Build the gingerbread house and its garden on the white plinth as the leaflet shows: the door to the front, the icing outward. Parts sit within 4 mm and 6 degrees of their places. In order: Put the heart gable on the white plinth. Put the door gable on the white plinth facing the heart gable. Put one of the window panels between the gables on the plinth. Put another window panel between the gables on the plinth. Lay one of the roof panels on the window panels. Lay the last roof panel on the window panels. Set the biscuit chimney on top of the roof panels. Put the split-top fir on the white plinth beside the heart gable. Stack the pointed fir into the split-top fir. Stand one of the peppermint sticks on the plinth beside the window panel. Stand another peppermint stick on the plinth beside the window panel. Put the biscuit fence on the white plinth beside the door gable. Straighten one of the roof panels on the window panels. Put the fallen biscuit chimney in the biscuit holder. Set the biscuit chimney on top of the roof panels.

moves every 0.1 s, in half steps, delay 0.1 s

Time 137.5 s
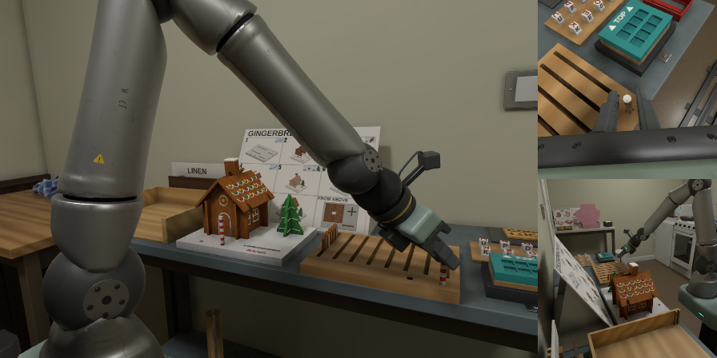C510 R571557383570570515521500402022e464455364

R500500500500500500493
hold
R500500500500500500494
hold
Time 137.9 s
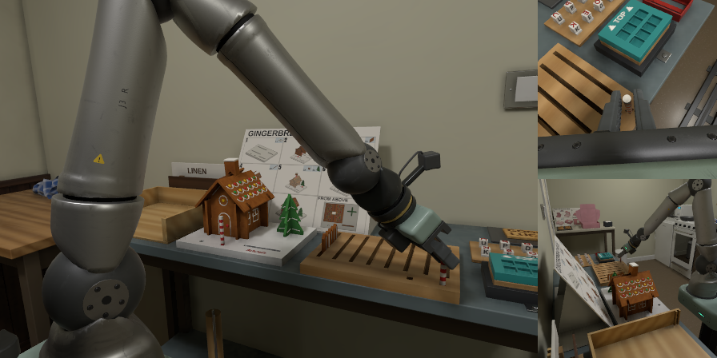C510 R571557383570570515521500402008e464455364

R500500500500500500497
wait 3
R500500500500500500497
Re496500511
hold
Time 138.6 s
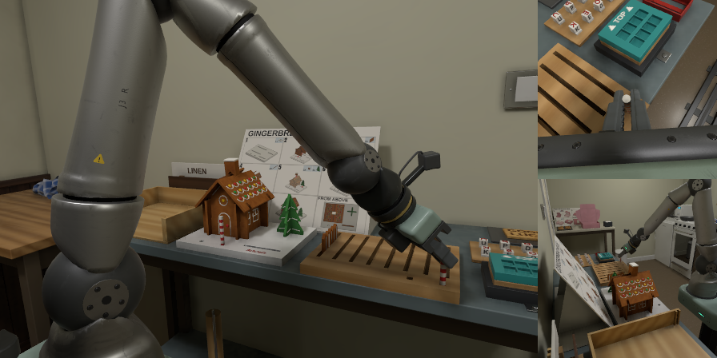C510 R571557383570570515521500402007e464455365

Re497502516
Re495502520
Re495502520
Re496502522
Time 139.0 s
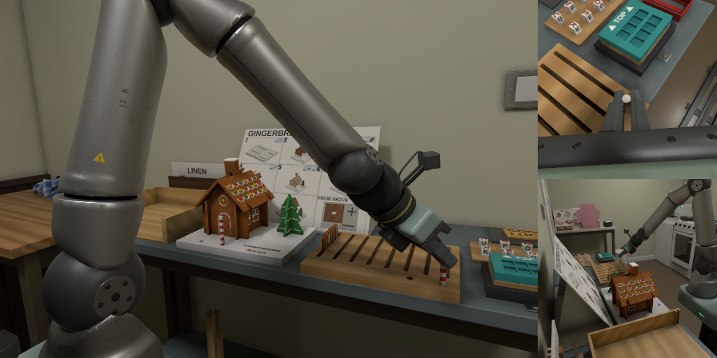C510 R571557383570570515521500402007e463455368

Re496502524
R500500500e494504528
Re494506534
Re494508540
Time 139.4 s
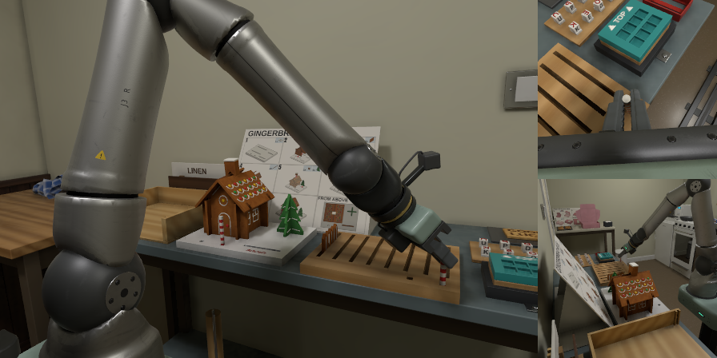C510 R571557383570570515521500402007e462456374

Re493512549
R500490500e488508534
R500478500e486496493
R500466500e482484454
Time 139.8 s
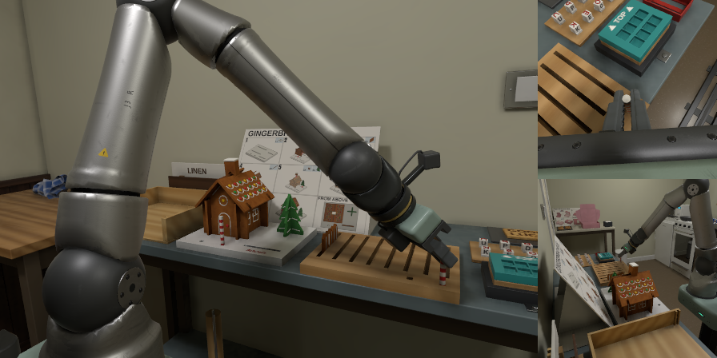C510 R571556383569570515521500402007e460457379

R500454500e476484455
R497444501e464492487
R492442504
R489442502
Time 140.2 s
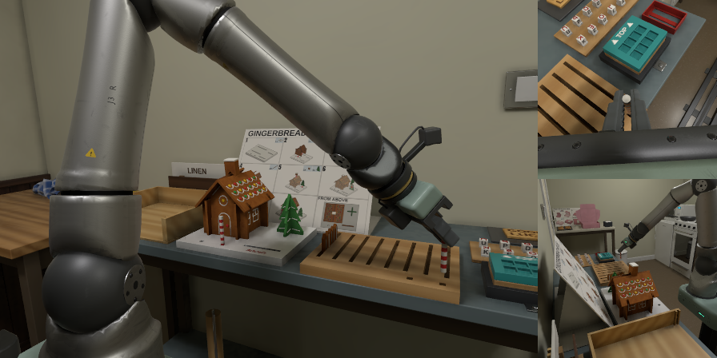C510 R570545383570570515521500402007e452455375

R480436502499500502500
R464424506e427526580
R447418511499500502500
R435422515
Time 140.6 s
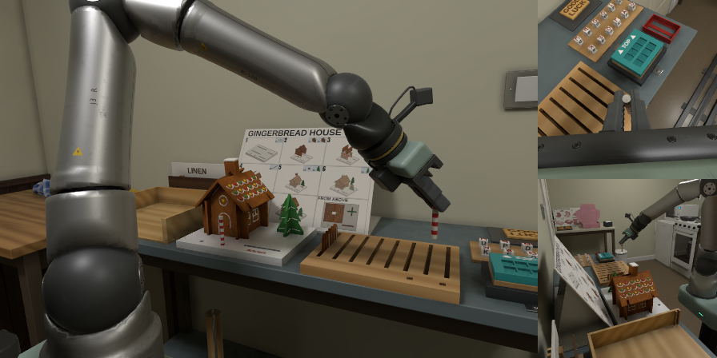C510 R564529384569571515521500402007e436460390

R428432519501500503500
R421444525501500504500
R415454529499500504500
R412464533499500504500
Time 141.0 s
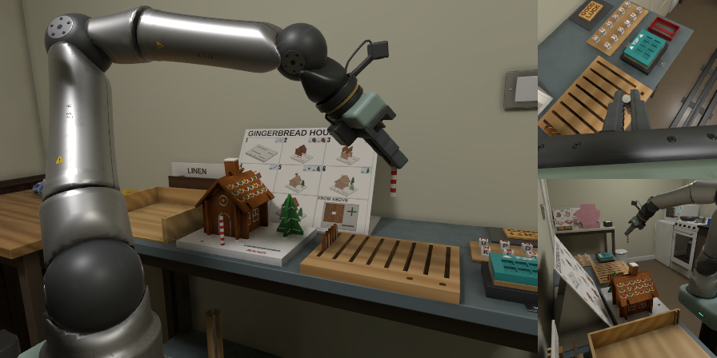C510 R547515389567572515521500402007e417470402

R411474536499500504500
R409484540498500506500
R407494546e421556508
R409502546501500504500
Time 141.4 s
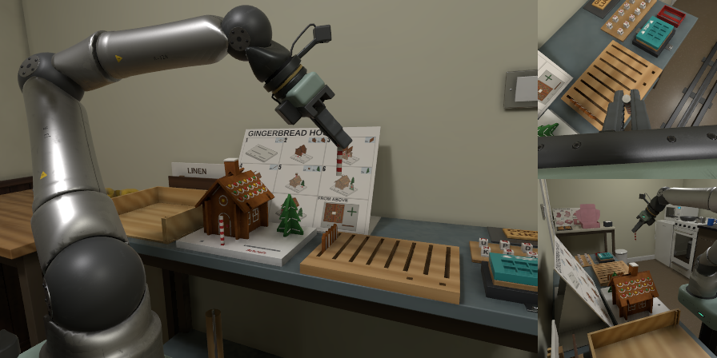C510 R526509397566574514521500402007e398483407

R409508548500498506500
R414518552498498506500
R416526553498500506500
R417530555
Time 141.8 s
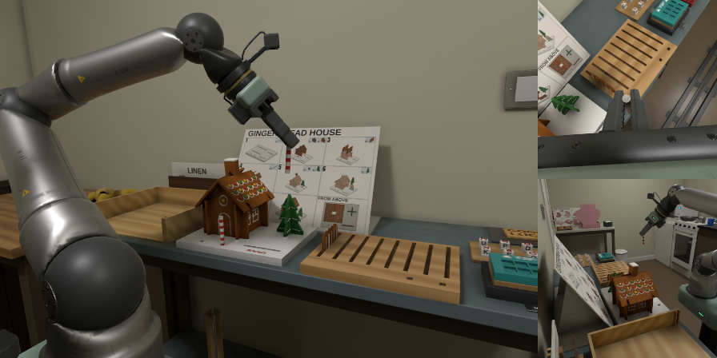C510 R506511408563576514522500402007e382499407

R421536557499498504500
R424542558498498506500e451574493
R427546557500500506500
R431550558501500504500
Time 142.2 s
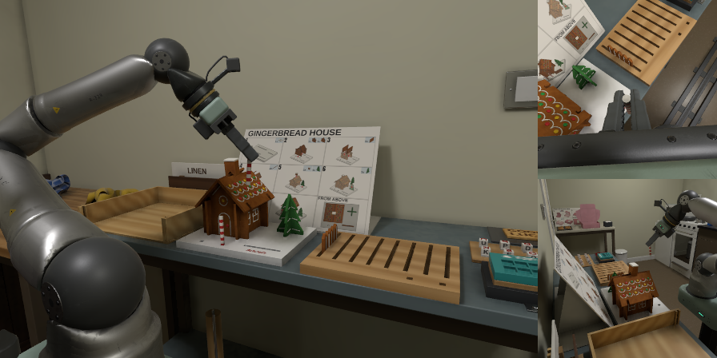C510 R488519421561578513522500402007e370516405

R433554557499498504500
R438560556499498504500e469570485
R442564556501500504500e473570486
R446568555501500504500e478564484
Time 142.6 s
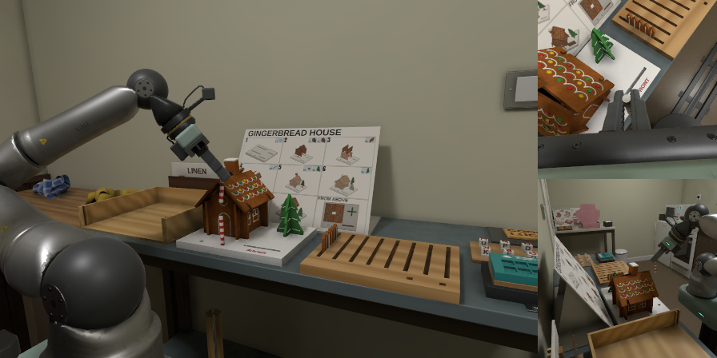C510 R473532433559579513522500402007e363532402

R450572550e483564483
R459572543e485558482
R474562531501498503500e493542489
R488546517
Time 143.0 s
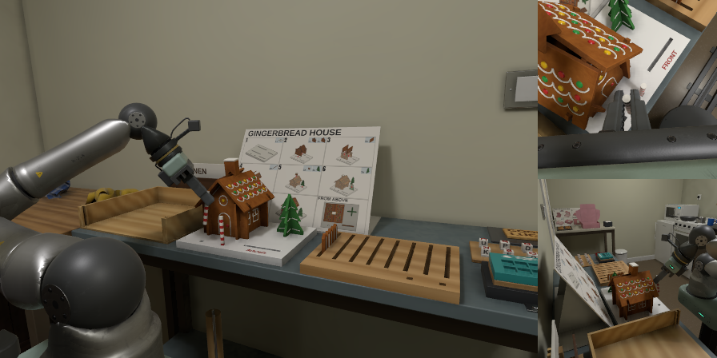C510 R463547444558580513522500402007e359545398

R496528505499500502500
R498512499
hold
hold
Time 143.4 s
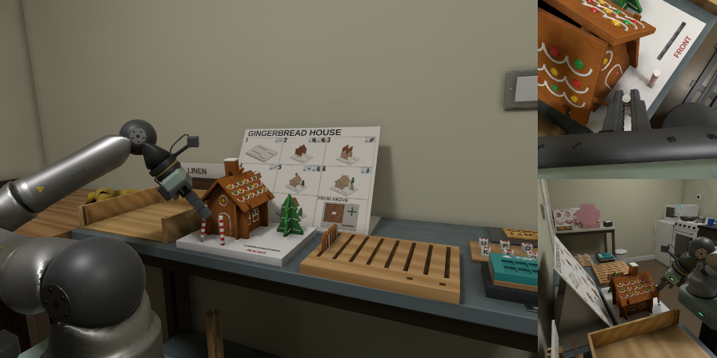C510 R462553445557581513522500403007e359547397

hold
R498500499501500504500
R497502497499500508500
R499508497
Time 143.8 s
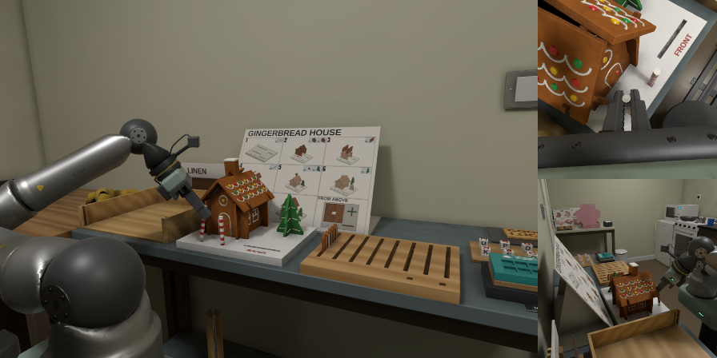C510 R461553445555583513522501403007e359545398

R500510500
R500510500
R502510501
R504506501
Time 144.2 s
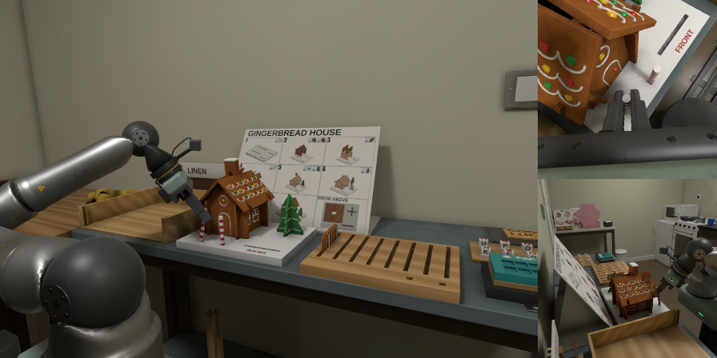C510 R462555445554583513522501403007e359546397

R506502502501500498500
R498500499502500488500
R492500497507500475500e488570468
R488504498506500472500
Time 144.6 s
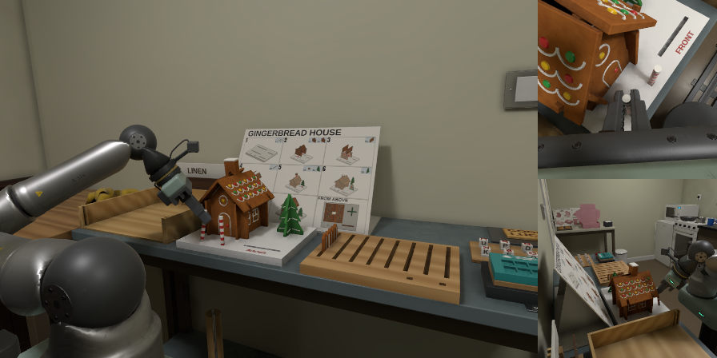C510 R461555444561577515522501403007e357553394

R490508499504500476500e487556457
R494508498e487518466
R498506499501500496500e491496482
Re494492492
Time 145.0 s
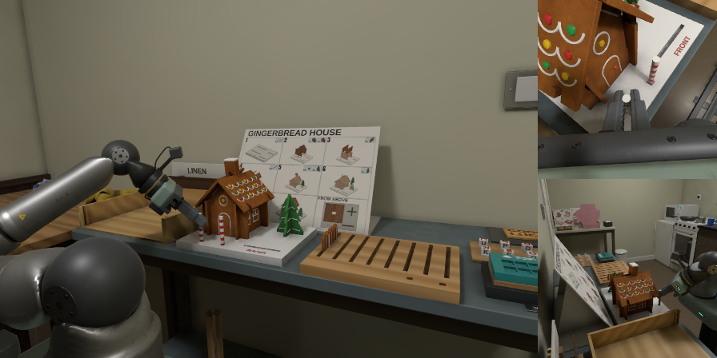C510 R460557444570570516523500403007e355560387

hold
hold
R500502500500500500510
hold
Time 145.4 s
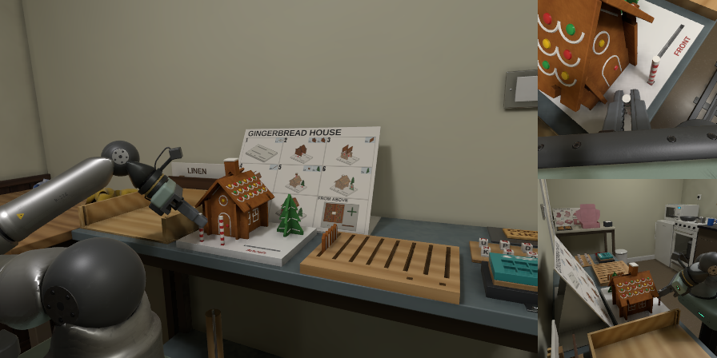C510 R460557444570570516522500403017e355559387

R498498499
R494484498
R488468498
R480450495
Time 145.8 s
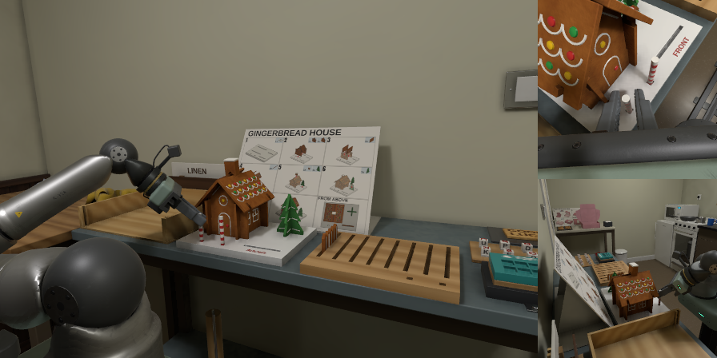C510 R458552444570570516523501403017e355557386

R478434496500500500503e497466501
R488420504500498500500
R505410517500494500500
R529412527501490498500
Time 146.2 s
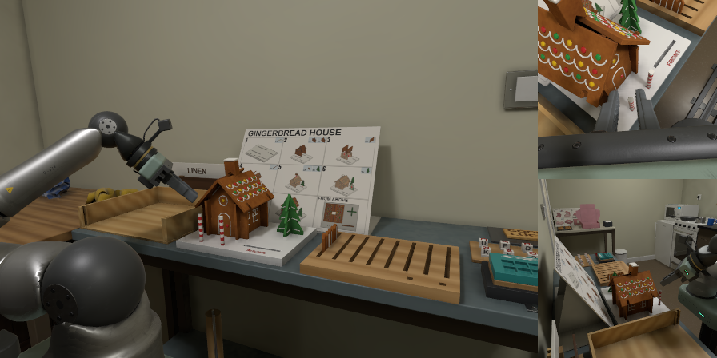C510 R456536445569570518525501403020e355545389

R549420534501486498500e527418544
R565432538503482499500e533422546
R577444536503480497500
R587454531501478496500
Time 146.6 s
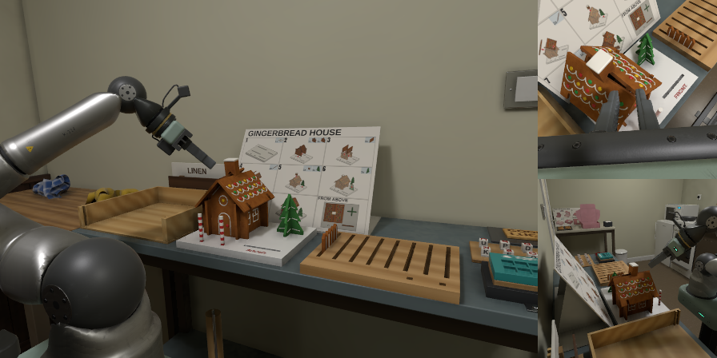C510 R470520453567569528537501407020e362526398

R593464524503476497500
R597476515504474495500
R596488504504472495500e555408511
R596500492503470497500e563404503
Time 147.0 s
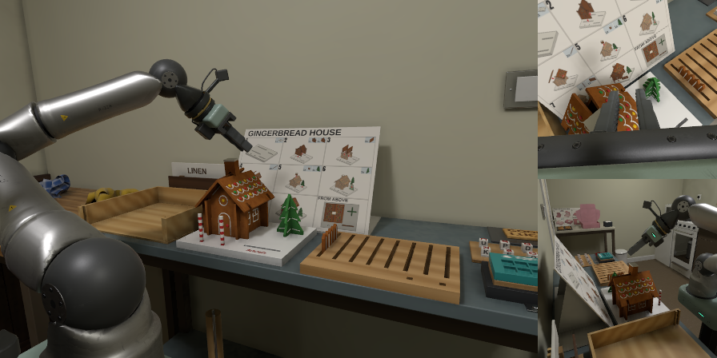C510 R491514456562567542555502416020e374505403

R595510478503470497500
R589522466502470494500
R579534456502472494500
R569544448503474497500e585412471
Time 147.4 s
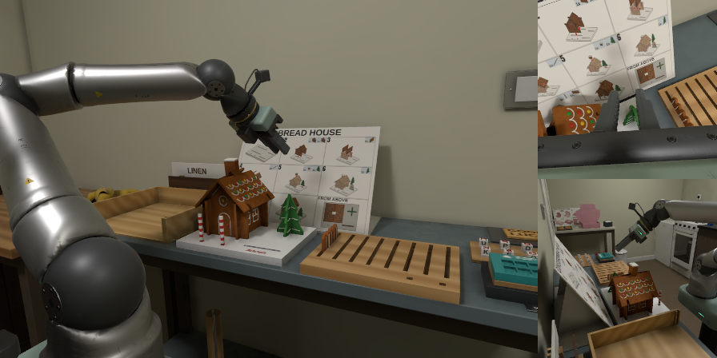C510 R511519450553564556572501431020e391482399

R559552442503476499500
R550558437501478496500
R544564437501478496500
R538570441501480498500
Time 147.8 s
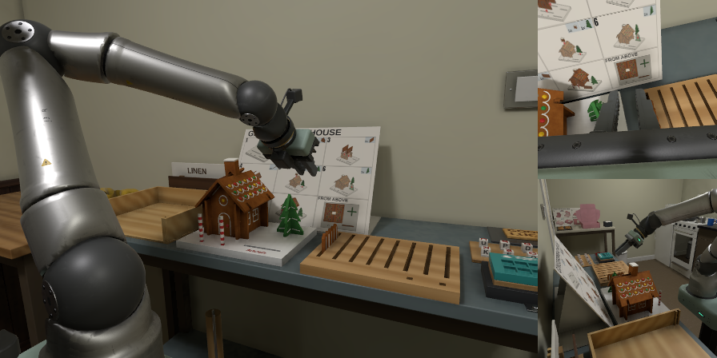C510 R523532436543562566583501445020e412465391

R532576446501484498500
R525580464501490498500
R520576486500494500500
R513554500498496499500e575484469
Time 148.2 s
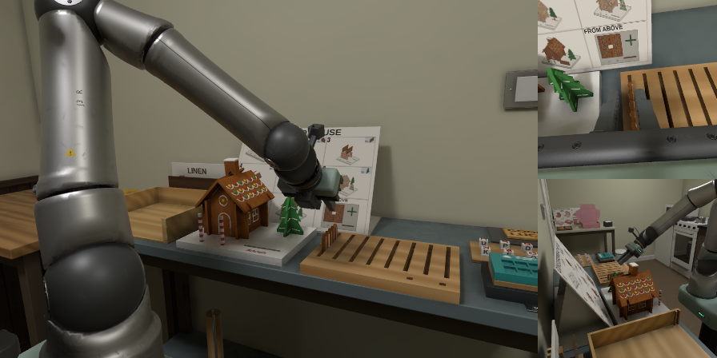C510 R529549428537561570588501452020e437456381

R506534506e541496493
R502518507e517502506
hold
R500500500
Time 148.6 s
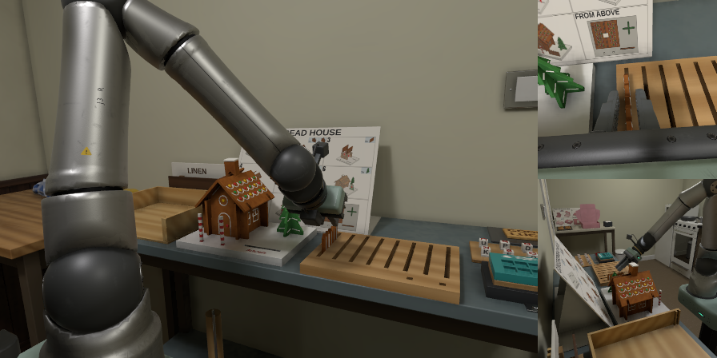C510 R530553429537561570588500453020e442456381

hold
R499502502
R502512507
R504522512
R505530515
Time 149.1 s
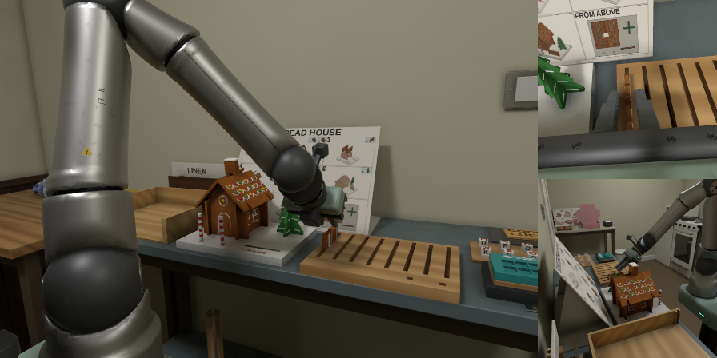C510 R530555431537562570588500453020e443457385

R507534515
R508532513
R505526510
R502514505
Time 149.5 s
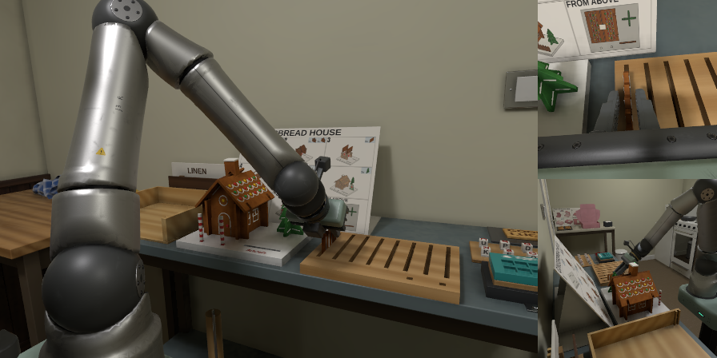C510 R532562434537562570588500453020e446463397

hold
hold
R500500500500500500493
hold
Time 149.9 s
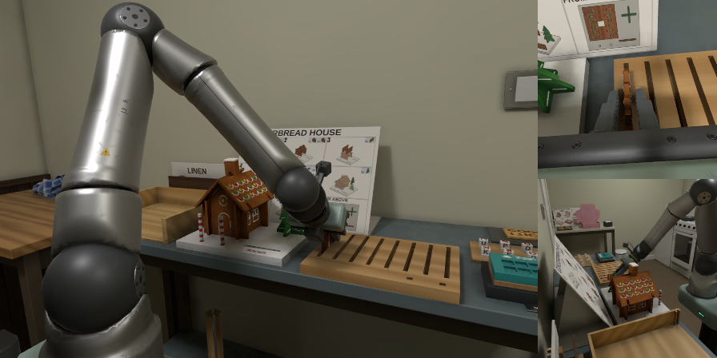C510 R532563434537561570588500453013e447463398

R500500500500500500495
hold
R500500500500500500497
hold
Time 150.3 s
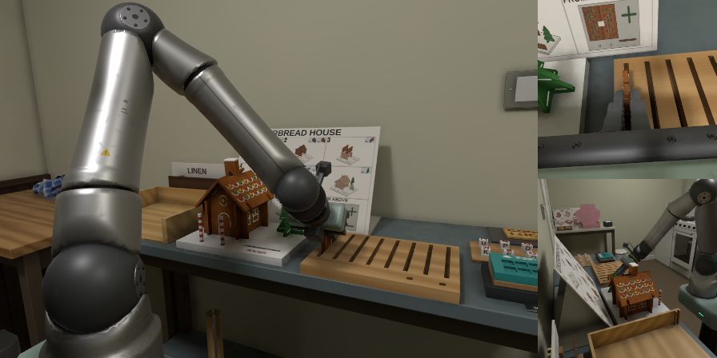C510 R532563434537561570588500453007e447463398

hold
hold
R500486500
R500470500
R496460499500496500500
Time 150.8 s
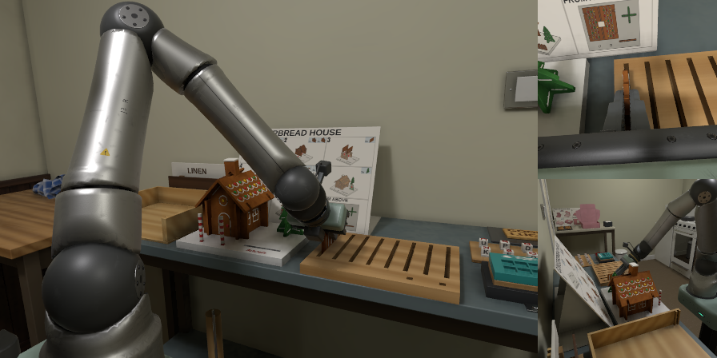C510 R532561434537562570588500453006e445461393

R492456497500492500500
R482460490501482498500
R469470485501470498500
R462478482498464499500
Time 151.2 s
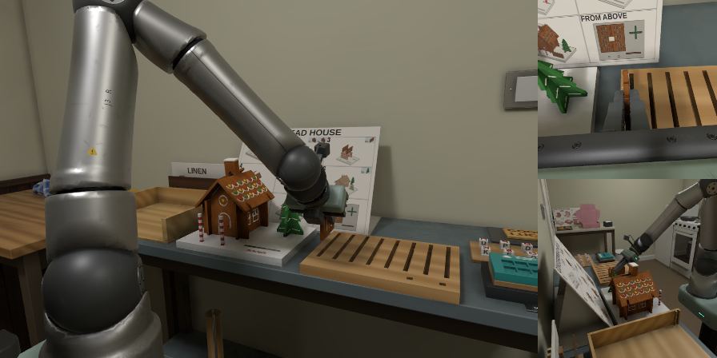C510 R529552433530561573593499463006e446455378

R461484480499464497500
R458488481499462497500
R455492482498462499500
R455494484498464499500
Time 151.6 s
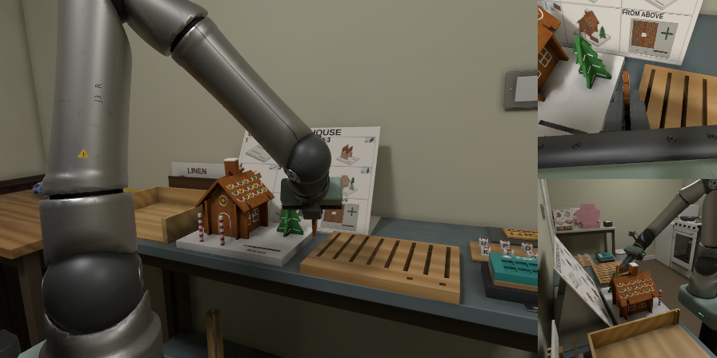C510 R520549428509562578600497491006e449453367

R456496487499464497500
R457498491501462498500
R458500492501464498500e502506530
R460504494498464499500
